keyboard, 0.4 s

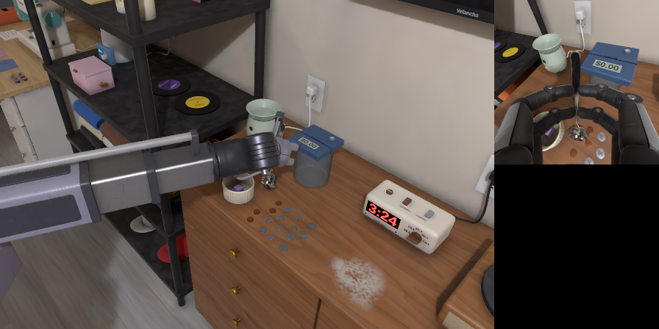R 81 618 848, 21 56 80, 94 9 -31, 4, tips 18 -10 131, 18 10 130, -18 8 130, -18 -9 131. Camera 782, 0 62 78, 100 0 0

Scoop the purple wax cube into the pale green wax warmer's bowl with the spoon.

> a54 r42 w26 i10 e13 l6 x4
